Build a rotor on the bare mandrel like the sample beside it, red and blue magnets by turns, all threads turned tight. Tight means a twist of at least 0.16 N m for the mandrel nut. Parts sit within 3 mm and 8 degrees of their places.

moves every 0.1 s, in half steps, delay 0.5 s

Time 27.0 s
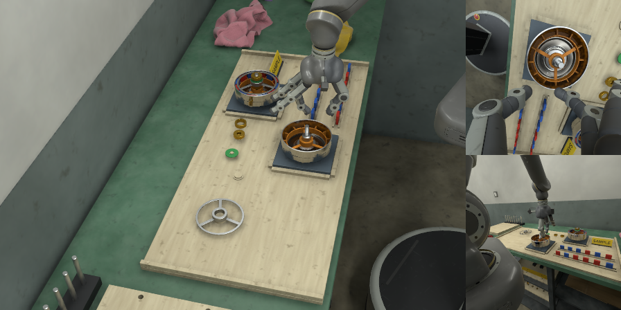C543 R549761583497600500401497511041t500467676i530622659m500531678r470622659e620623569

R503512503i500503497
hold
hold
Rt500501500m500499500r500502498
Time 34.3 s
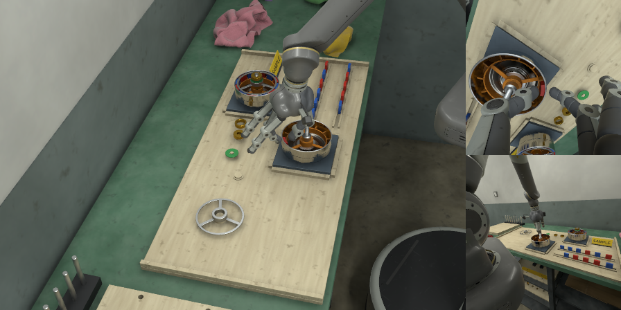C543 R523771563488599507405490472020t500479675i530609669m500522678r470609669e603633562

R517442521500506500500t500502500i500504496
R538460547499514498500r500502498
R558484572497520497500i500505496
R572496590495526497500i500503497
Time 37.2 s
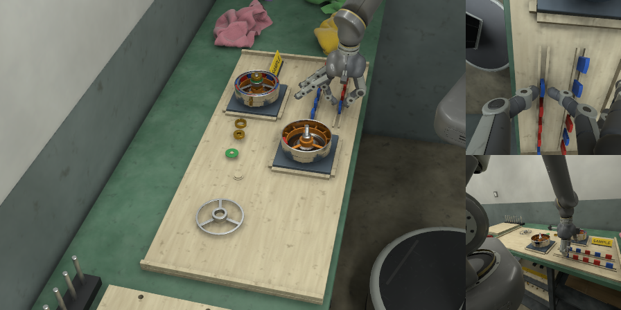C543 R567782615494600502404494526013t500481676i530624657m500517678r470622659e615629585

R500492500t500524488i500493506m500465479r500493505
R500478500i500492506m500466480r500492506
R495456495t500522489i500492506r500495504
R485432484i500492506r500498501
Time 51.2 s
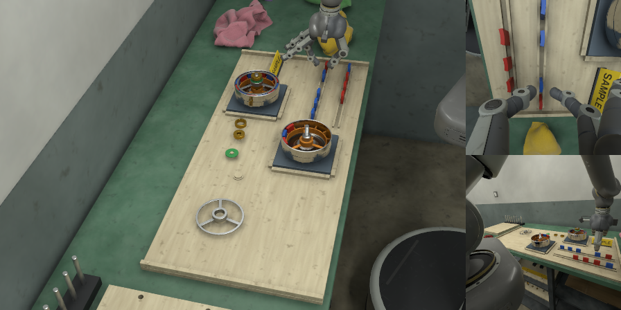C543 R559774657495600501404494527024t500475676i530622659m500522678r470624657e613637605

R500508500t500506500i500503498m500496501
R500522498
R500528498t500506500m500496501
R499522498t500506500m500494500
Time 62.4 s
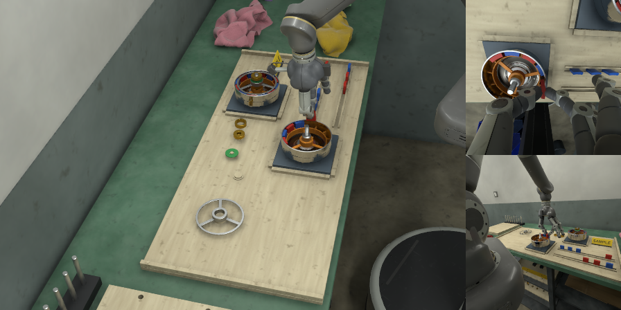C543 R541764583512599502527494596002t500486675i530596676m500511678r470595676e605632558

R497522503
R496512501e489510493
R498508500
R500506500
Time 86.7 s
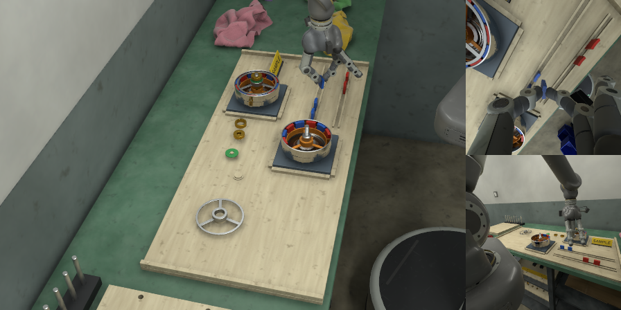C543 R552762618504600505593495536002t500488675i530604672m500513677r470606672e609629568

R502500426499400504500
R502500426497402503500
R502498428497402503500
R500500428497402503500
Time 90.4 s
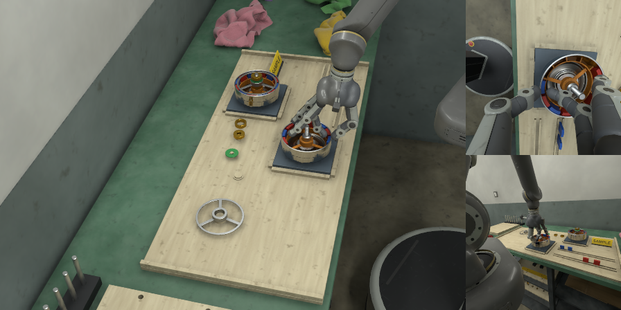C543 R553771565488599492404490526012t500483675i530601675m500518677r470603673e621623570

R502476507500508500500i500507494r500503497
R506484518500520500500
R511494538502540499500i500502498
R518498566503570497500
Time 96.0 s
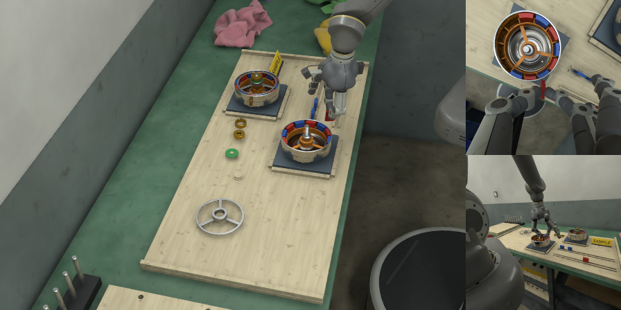C543 R554762576490599504474494596002t500485675i530595676m500511677r470596676e627621562

R500502500
hold
hold
hold
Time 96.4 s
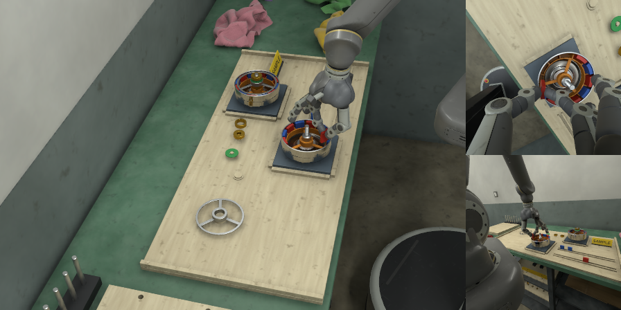C543 R549763558489599498432494573002t500485675i530595677m500511677r470596676e624622561

R500504502500496502500
R501512502501492502500
R501522502
R500530500
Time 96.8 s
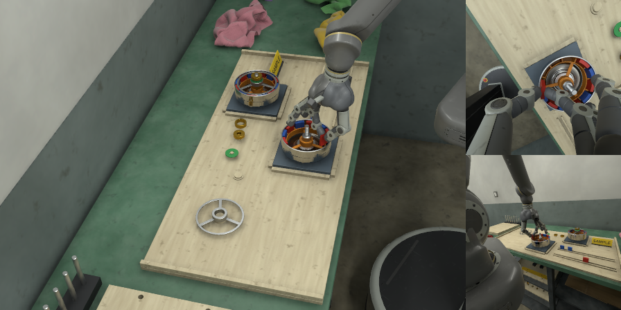C543 R548764557489599497431494572002t500485675i530595677m500511677r470596676e623622561

R503524503
R505512505
R503504503
R502504500
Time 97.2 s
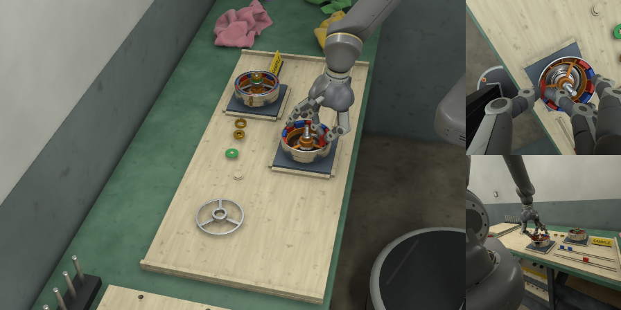C543 R548765558488599497429493570002t500485675i530595677m500511677r470596676e622623561

R500504500
hold
hold
Rt500511495m500481491
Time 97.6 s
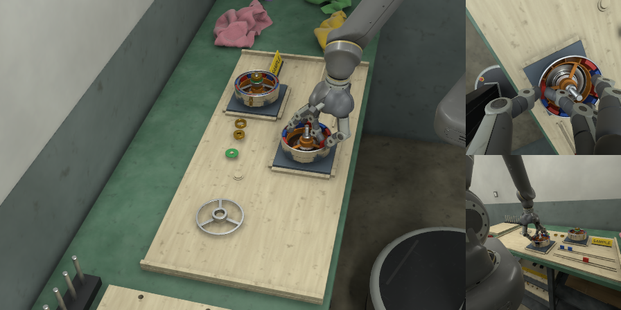C543 R549770558488599497428493569002t500485675i530595677m500511677r470596676e619624561

Rt500499500m500499500
Rt500498500m500501500
Rt500498500m500502500
Rt500497500m500503500
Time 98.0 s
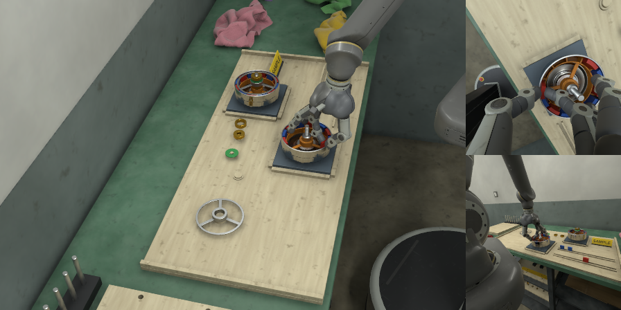C543 R549771558488599497428493570002t500485675i530595677m500511677r470596676e619624561

Rt500492500i500509496m500509500r500508496
Rt500491500i500517491m500509500r500518490
Ri500521487r500520488
Rt500498500i500518487r500518488
Ri500512491r500512491
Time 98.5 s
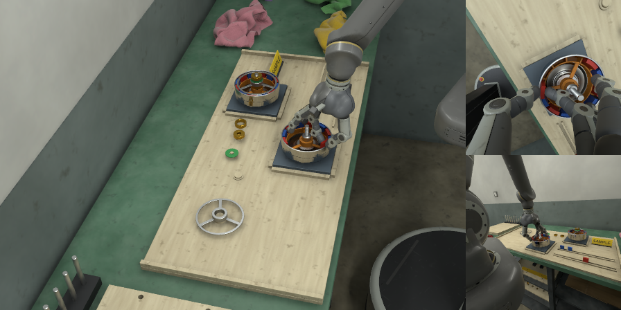C543 R549771558488599497428493570007t500483675i530595677m500513678r470596676e619624561

R500492500t500501501i500508493r500508494
R500476500i500505496r500504496
R500472508500510500500r500502498
R500482523500528500500r500502498
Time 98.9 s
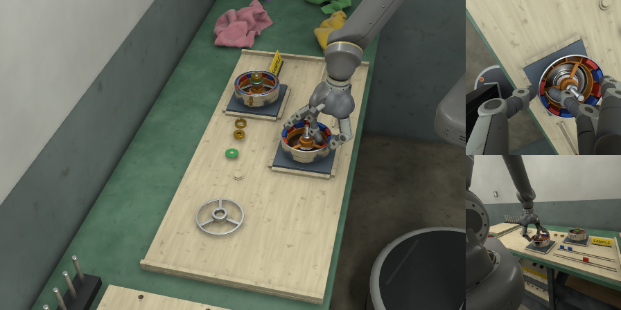C543 R549771558488599497428493570023t500475675i530610669m500521678r470611668e618624561

R499494543500552498500r500505496
R500498566501582496500
R498500582501602494500r500502498
R498500588501608494500
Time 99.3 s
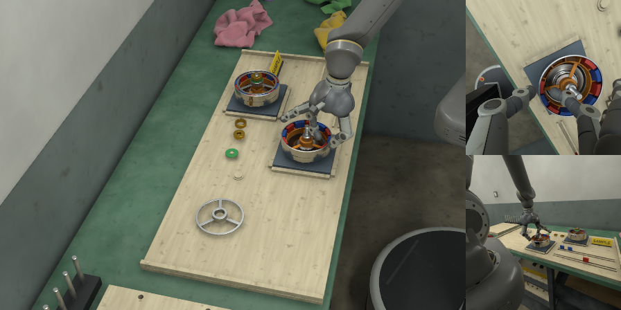C543 R549768558488599497428493570025t500475676i530623659m500522678r470623658e620623561

R496500588501608496500
R498500588499608496500
R498500590499608496500
R498500590499608496500
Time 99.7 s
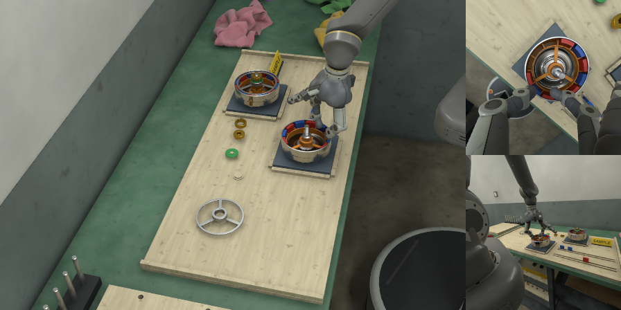C543 R549766568489599502462494592024t500475676i530624657m500523678r470624657e622623560

R498504590497608497500
R500508591496608499500
R501524587496602499500
R499546578498592500500
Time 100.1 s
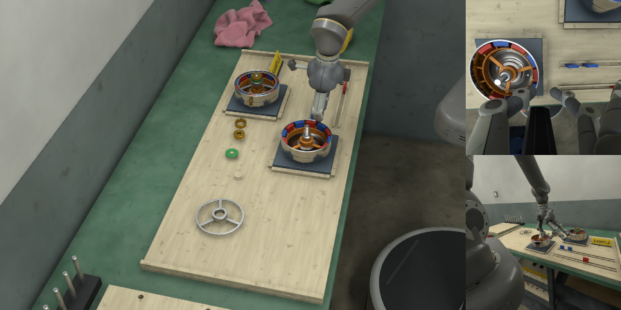C543 R549766587497600507543494590024t500475676i530624657m500523678r470624657e615626559

R499552560498568500500
R500540533500538502500
R501520513501514502500
R502506500
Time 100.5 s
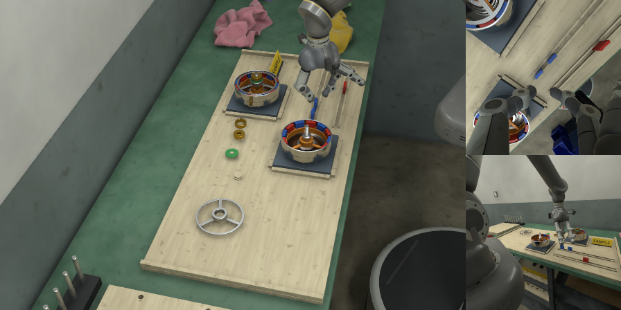C543 R549767607505600503596494528024t500475676i530624657m500523678r470624657e605632561

R500502498
hold
hold
R500512498t500506500m500495500
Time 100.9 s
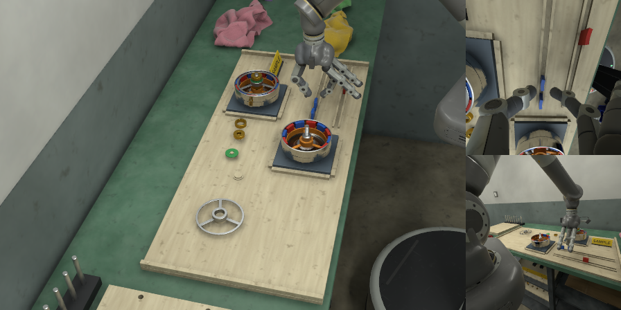C543 R549776620506600498597493478024t500475676i530624657m500523678r470624657e593641565

R500526498
R500526498t500506500m500495500
R500518498t500506500m500495500
R500510498t500506500m500495500
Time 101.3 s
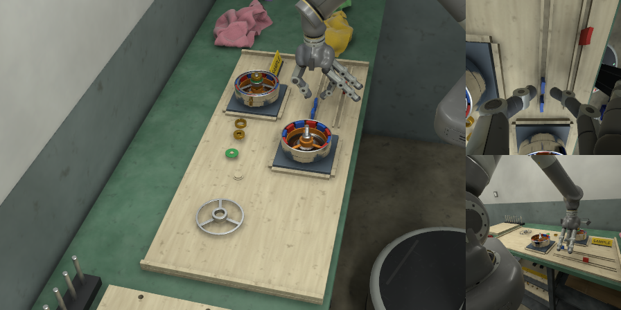C543 R549777620505600499597494474024t500475676i530624657m500523678r470624657e592642565

Rt500506500m500495500
Rt500506500m500495500
Rt500505498m500493497
Rt500513494i500497503m500479490r500495504
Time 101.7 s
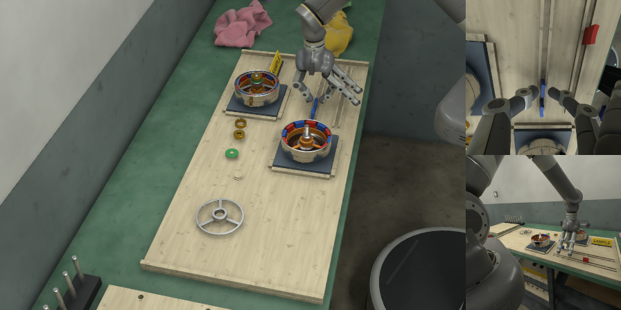C543 R549782620506600499597494475015t500480676i530624657m500518678r470624657e590644566

R500498500t500521488i500493506m500467481r500493506
R500484500t500523487i500491508m500465479r500492506
R500466498500498500500t500523488i500492506m500464480r500492506
R499442487500488500500i500491506m500464480r500492506
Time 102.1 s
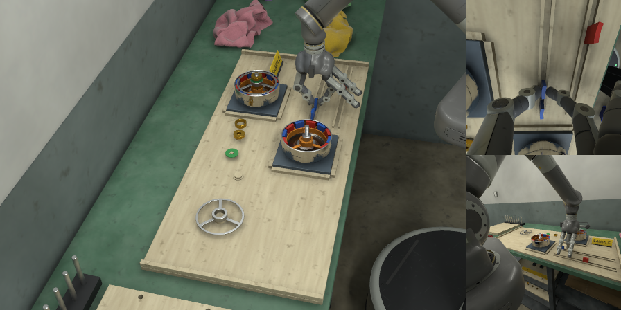C543 R549783620505600499597494475006t500485677i530624657m500514679r470624657e590644566

R497422470500474498500i500494504r500492505
R494412441502448499500i500498501r500492505
R491412413504424501500r500492505
R489416396506410501500r500492505
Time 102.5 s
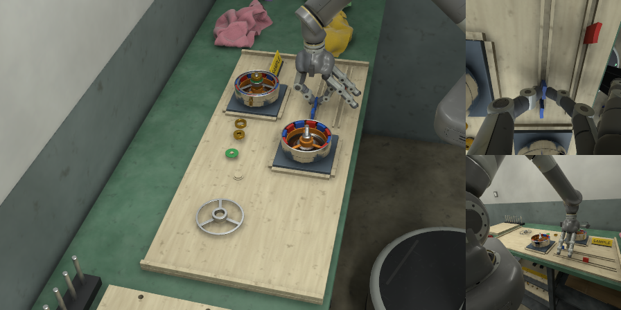C543 R549781620505600499597494475002t500487675i530619662m500513677r470618662e590644566

R489428390506402500500r500492505
R489454388504400501500
R489478388504400501500
R490492390501402502500
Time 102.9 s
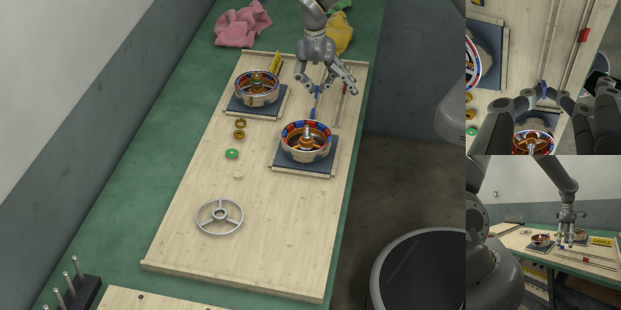C543 R548766613505600501600495497002t500488675i530605672m500513677r470608669e601634561

R490502390501402504500
R491518395499406504500
R491534403499414504500
R491552428499434504500
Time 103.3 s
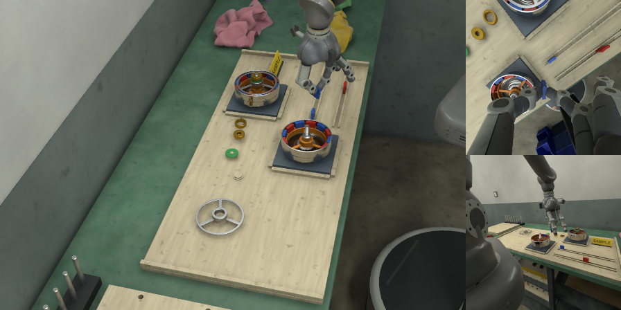C543 R545751589501600508577495564002t500488675i530603674m500513677r470599675e620624556

R495558453498458501500
R499546481498480501500
R501528496
R501512502
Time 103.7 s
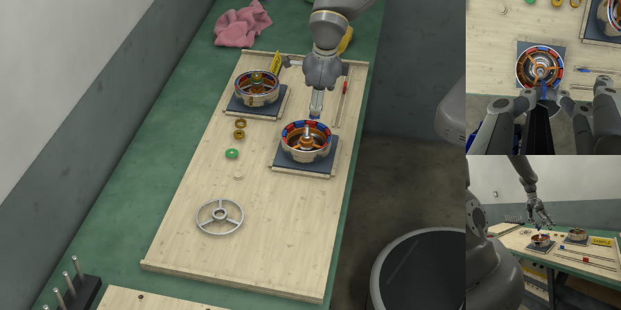C543 R543751565492599507512494599002t500488675i530602674m500513677r470598675e626622554

hold
R500500502
hold
hold
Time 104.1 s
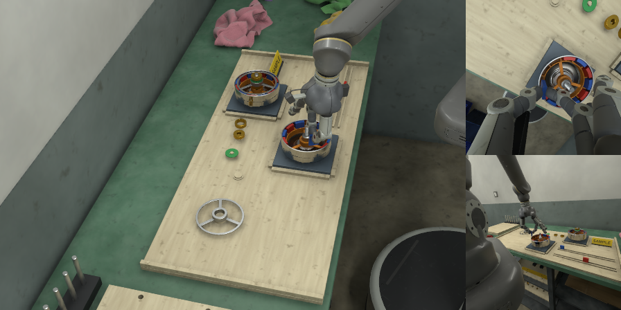C543 R542761553489599504476494597002t500488675i530602674m500513677r470598675e620624552

R503506497506498501500
R503512495510498502500
R503522495507498504500
R502530500
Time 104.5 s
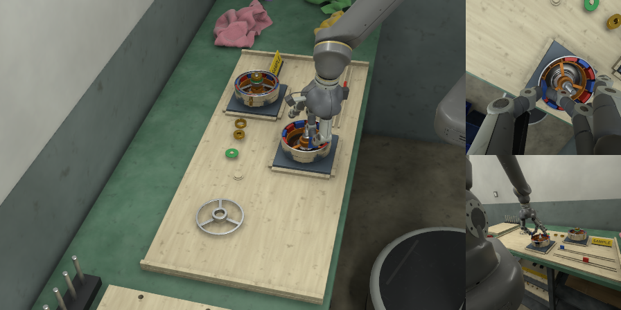C543 R542764553488599503476494597002t500488675i530602674m500513677r470598675e619625552

R503524503500500500500
R504512501
R504504499
R502504500
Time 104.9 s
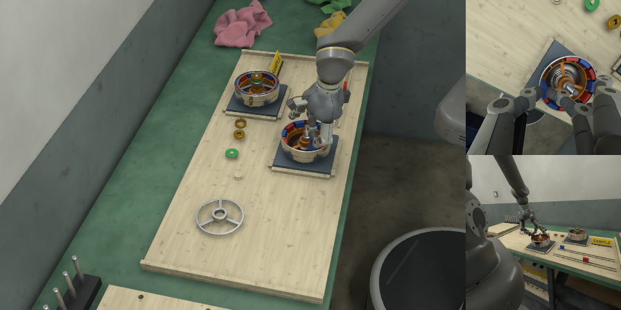C543 R542766553487599507475490596002t500488675i530602674m500513677r470598675e619625550

hold
hold
hold
Rt500517492i500505497m500472486
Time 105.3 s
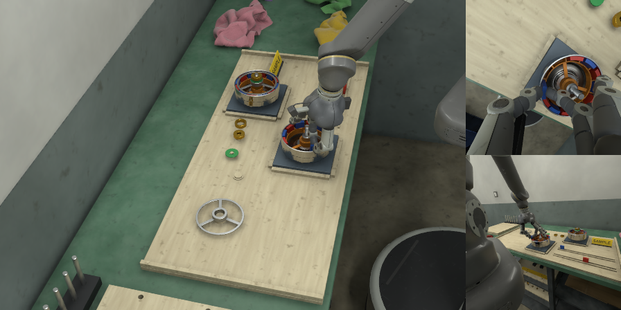C543 R543770553487599507475489596002t500488675i530602674m500513677r470598675e616627548

Rt500506498i500502499m500490496
Rt500499500i500499500m500501500
Rt500498500i500498501m500502500
Rt500497500m500502500
Rt500496500i500497502m500503500
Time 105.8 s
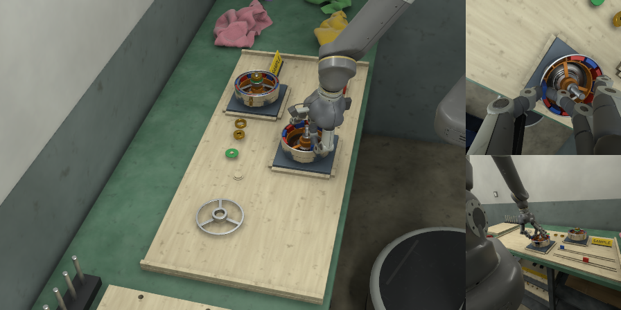C543 R543771553487599507475489596002t500488675i530602674m500513677r470598675e616627548

Rt500490500i500511493m500508500r500513492
Rt500488500i500513492m500506500r500516490
Rt500492500i500518487r500516490
Rt500497500i500511491r500515489
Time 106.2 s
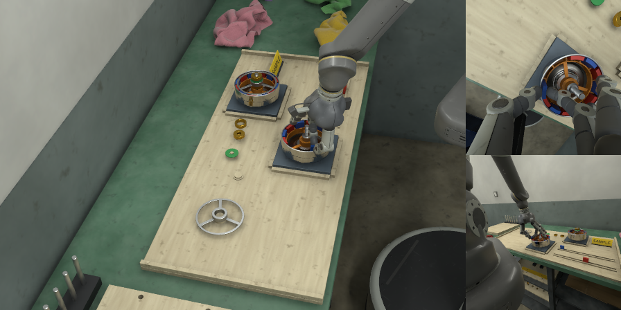C543 R543770553487599507475489596006t500486676i530602674m500515678r470598675e616627548

R500498500i500505496r500511491
R500484500t500501500i500506494
R501470502500502500500r500504496
R507468514500512500500i500505496r500502498
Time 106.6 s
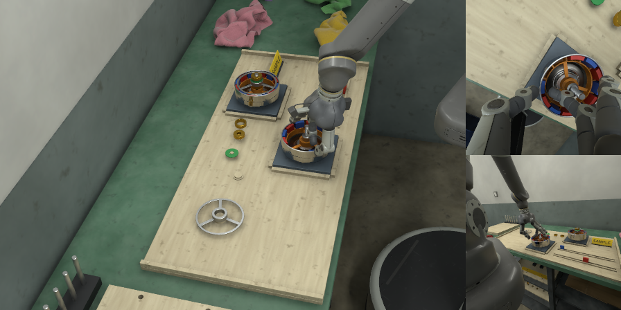C543 R543771553487599507475489596020t500478676i530610669m500521678r470608670e616627548

R511476532500524498500
R521488563499542496500
R529496590499560496500
R537500606499572498500
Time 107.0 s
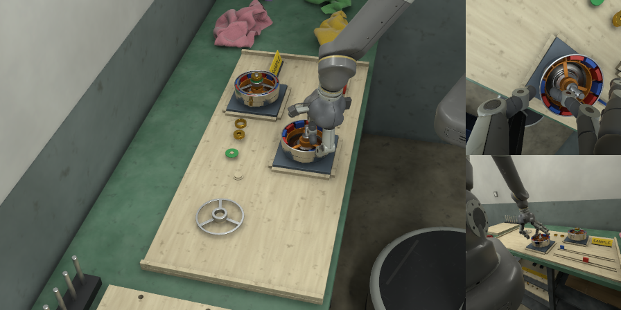C543 R543769553487599507475489596025t500474676i530620661m500522678r470622659e617626548

R540500613497578497500
R539500615497578495500
R539500617497578495500
R539500617497580497500
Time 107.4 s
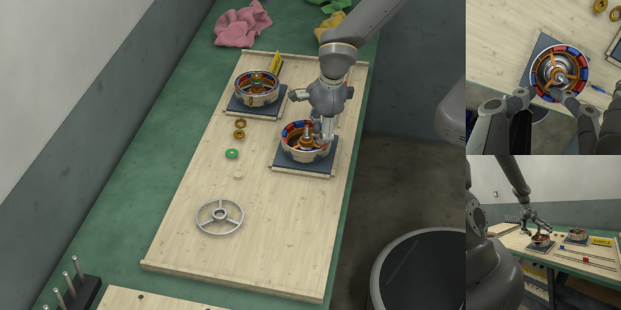C543 R545764560490599509493490599024t500475676i530625657m500522678r470624657e621624550

R541500616499580498500
R541500617498578500500
R539502617496578499500
R541512617496578499500
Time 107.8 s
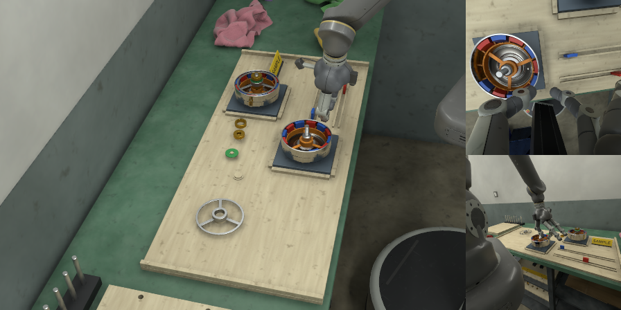C543 R554764585498599510549492587024t500475676i530625657m500522678r470624657e620624555

R540526613498574501500
R534546595498564501500
R527556575500550502500
R514546543500528500500
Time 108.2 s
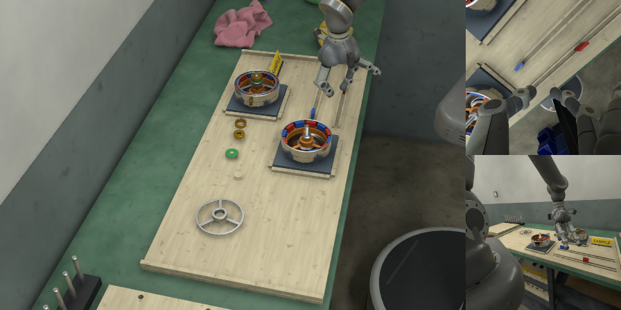C543 R562764607505600507587493549024t500475676i530625657m500522678r470624657e615626561

R506528516502510500500
R503512503502502500500
hold
R498500500
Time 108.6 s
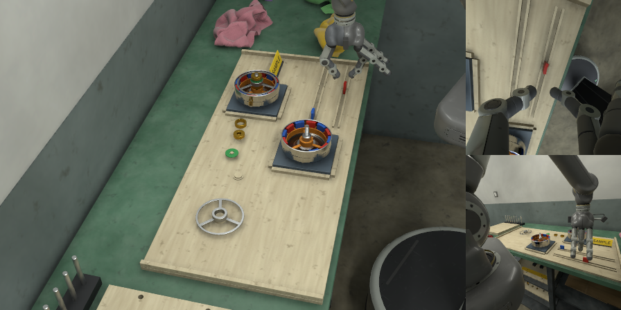C543 R572770634506600499599494487024t500475676i530625657m500522678r470624657e603634572

hold
hold
hold
R500512498t500504500m500495500
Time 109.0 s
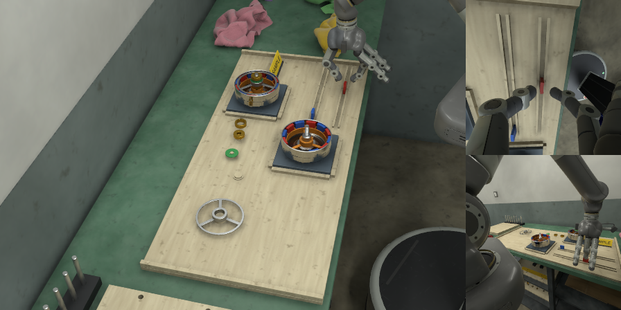C543 R574777640506600498596494474024t500475676i530625657m500522678r470624657e597639577

R499526496
R499526496t500504500m500495500
R500520498t500504500m500495500
Rt500504500m500495500
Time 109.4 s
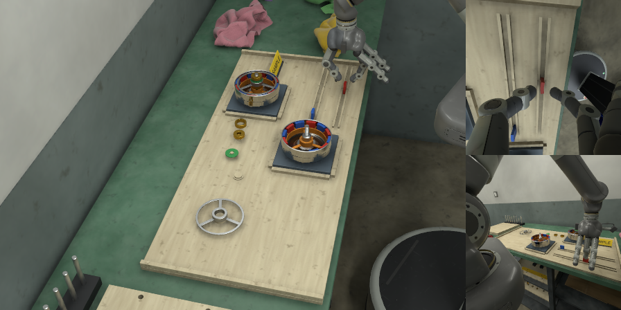C543 R574777640506600499596494474024t500475676i530625657m500522678r470624657e597639577

R500502500t500504500m500495500
Rt500504500m500495500
Rt500504500m500495500
Rt500503499m500493497
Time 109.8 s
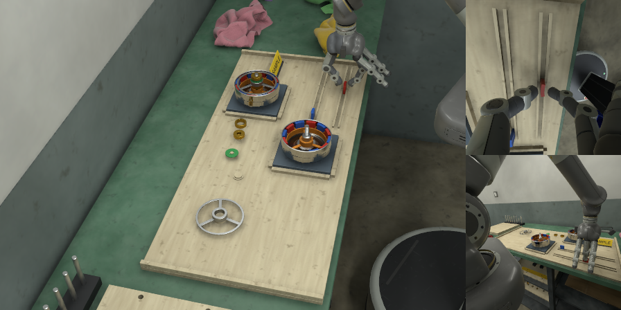C543 R574781640506600499596494474017t500478676i530625657m500518678r470624657e595641578

R500498500t500512495i500497503m500480490r500495504
R500486500t500520490i500493506m500468481r500493506
R500468498500498502500t500523488i500492507m500466479r500492506
R495442488500492500500t500523489i500492506m500466480r500492506
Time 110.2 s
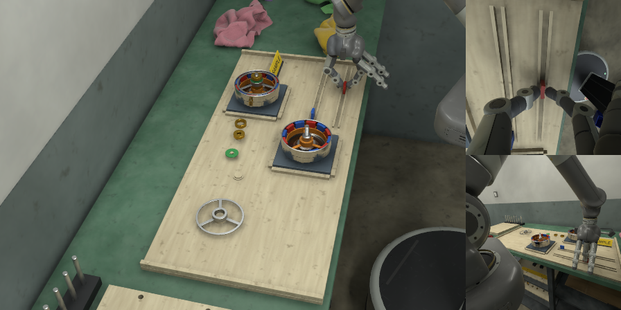C543 R574783640506600499596494474007t500483676i530625657m500513678r470624657e595641578

R486422472500486500500i500492506r500492506
R473414444502472500500i500492506r500492505
R465414419502458499500i500492505r500492505
R457418401504450499500r500492505
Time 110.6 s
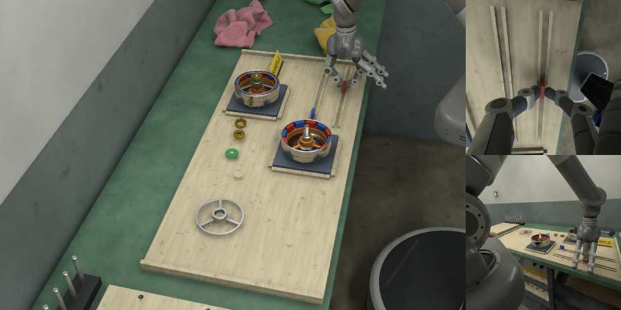C543 R574781640506600499596494474003t500484675i530622660m500510677r470620660e595640578

R451428393504446499500r500492505
R449450390502444499500i500494503r500492504
R449474390502444499500i500493504r500491504
R451492391502444500500
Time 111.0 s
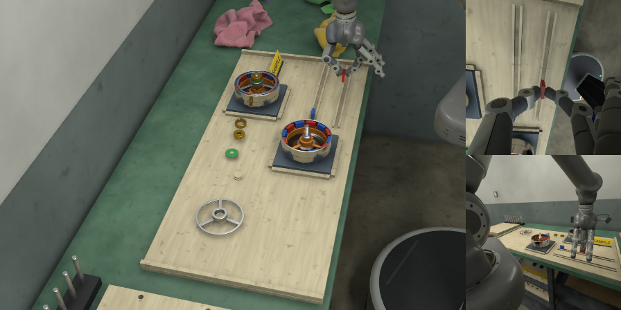C543 R571766633505600500599495486002t500485675i530612667m500510677r470611667e606631570

R451498391501444502500i500495502r500496502
R451500393501444502500
R451500393503444503500
R453500391501446502500i500497501
